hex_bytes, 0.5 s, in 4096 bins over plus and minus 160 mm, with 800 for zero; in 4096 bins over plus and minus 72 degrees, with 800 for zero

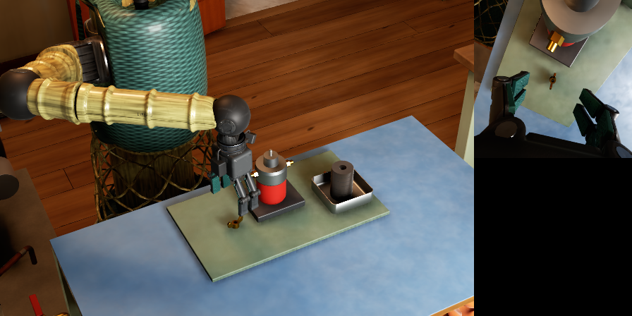R -47 1207 1351, 0 100 1, 63 0 -78, 89. Camera 2171, -2 63 78, 100 3 0

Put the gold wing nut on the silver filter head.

7F0801A5480080080133B
